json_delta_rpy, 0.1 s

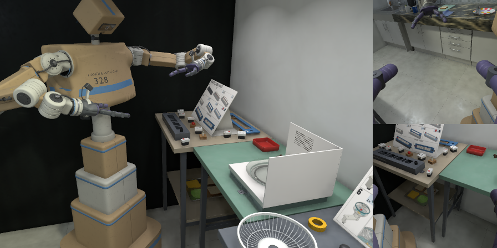R 364 -248 1158, 20 94 -28, 97 -23 -6, 126, tips 0 -74 146, 0 74 147. L 403 171 1244, -15 -97 -21, -98 18 -10, 92, tips 0 56 146, 0 -52 147. Base. Camera 1089 -960 1454, -47 82 -34, 87 50 1

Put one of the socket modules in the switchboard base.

{"right": {"position": {"x": 0.1, "y": -0.3, "z": -0.1}}, "left": {"position": {"x": -2.9, "y": 12.4, "z": -19.5}, "rotation": {"roll": 0.7, "pitch": 0.6, "yaw": -1.5}, "grip": 0.59, "thumb": {"thumb_x": 0.0, "thumb_y": -2.1, "thumb_z": 0.1}, "index": {"index_x": 0.0, "index_y": 3.2, "index_z": 0.1}}}
